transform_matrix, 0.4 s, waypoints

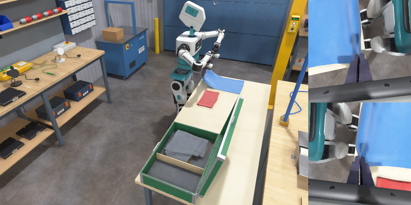R 251 -107 129, -20 14 -97, 98 0 -21, 4. L 252 133 131, -20 -14 -97, -98 0 21, 4. Base. Camera 842 -2290 1319, -40 72 -57, 89 46 -4
right matrix: 0.033 0.979 -0.203 0.251 0.990 -0.003 0.143 -0.107 0.139 -0.206 -0.969 0.129; gripper: 0.004
left matrix: 0.033 -0.979 -0.202 0.252 -0.990 -0.004 -0.142 0.133 0.138 0.205 -0.969 0.131; gripper: 0.004
base: 0.000 0.000 0.000

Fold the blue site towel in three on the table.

right matrix: 0.043 0.962 -0.269 0.254 0.990 -0.004 0.141 -0.107 0.135 -0.273 -0.953 0.168; gripper: 0.000
left matrix: 0.042 -0.963 -0.268 0.255 -0.990 -0.004 -0.141 0.133 0.135 0.271 -0.953 0.170; gripper: 0.000
